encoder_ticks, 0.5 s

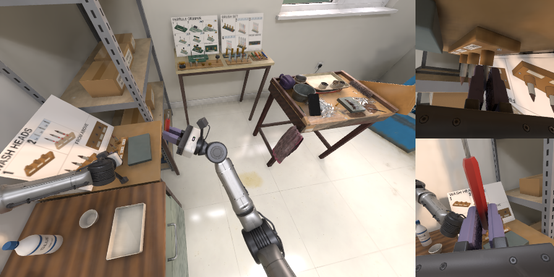R joints 35 -9 -38 91 96 -41 -60, 480 213 1065, 3 95 30, 100 -3 0, 13. L joints 45 84 -78 122 11 -75 109, 426 529 857, 55 59 -59, -72 69 1, 8. Torso joints 294. Base. Camera 231 17 1434, 57 13 -81, 23 -97 0
2441,1943,1613,3081,3135,1584,1365,13,2565,2999,1160,3431,2173,1195,3289,8,294,0,0,2048

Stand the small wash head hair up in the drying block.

2441,1944,1613,3081,3135,1583,1366,0,2549,2983,1152,3412,2153,1202,3307,0,294,0,0,2048
